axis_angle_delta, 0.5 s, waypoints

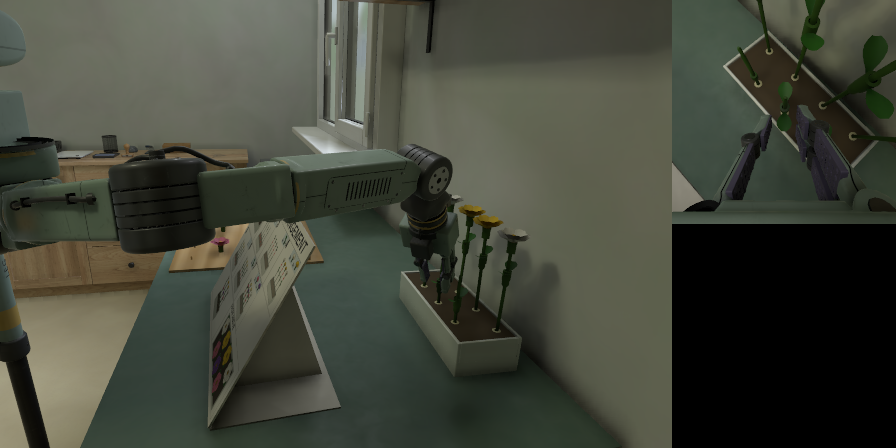R 905 -28 131, 34 36 -87, 72 -69 0, 31. Base. Camera 565 -708 465, 20 93 -31, 98 -21 2

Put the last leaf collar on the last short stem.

position: -2.7 1.2 4.5; rotation: 0.00 -0.01 -1.00 8.3
base: 0.0 0.0 0.0
